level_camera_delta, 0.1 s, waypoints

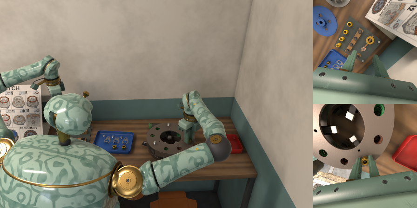R 163 876 1044, 0 100 0, 72 0 69, 18. L -459 791 1184, 0 100 1, -45 0 89, 44. Base. Camera 991, 1 55 84, 100 -2 0

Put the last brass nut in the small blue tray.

R500500499499441500482 L500500500500500501500 B500500500
